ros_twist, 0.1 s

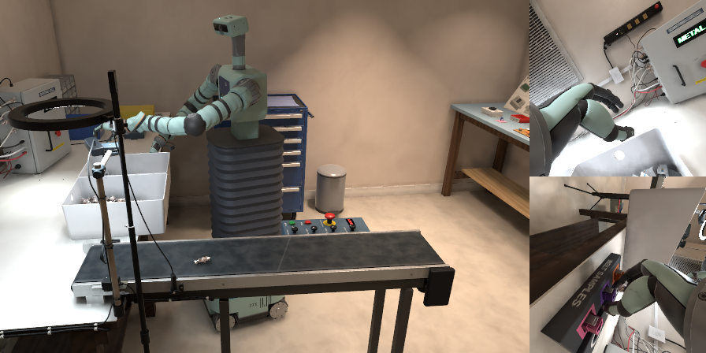R 472 -131 940, 73 -19 -65, 25 97 0, 19, tips 13 17 105, 13 61 105, 5 37 62. L 652 64 1144, 49 -39 -78, -84 4 -54, 37, tips 12 -14 105, 20 -63 105, 6 -64 106. Base. Camera 627 2041 1754, -32 -86 -39, -94 35 1

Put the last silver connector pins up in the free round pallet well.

right_twist: {linear: {x: -0.008, y: 0.005, z: 0.015}, angular: {x: 0.00, y: 0.00, z: 0.00}}
right_gripper: {position: 0.019}
right_thumb: {thumb_x: 0.000, thumb_y: 0.000, thumb_z: 0.000}
right_index: {index_x: 0.000, index_y: 0.000, index_z: 0.000}
right_middle: {middle_x: 0.000, middle_y: 0.000, middle_z: 0.000}
left_twist: {linear: {x: 0.000, y: 0.000, z: 0.000}, angular: {x: 0.00, y: 0.00, z: 0.00}}
left_gripper: {position: 0.037}
left_thumb: {thumb_x: 0.000, thumb_y: 0.000, thumb_z: 0.000}
left_index: {index_x: 0.000, index_y: 0.000, index_z: 0.000}
left_middle: {middle_x: 0.000, middle_y: 0.000, middle_z: 0.000}
cmd_vel: {linear: {x: 0.000, y: 0.000}, angular: {z: 0.00}}
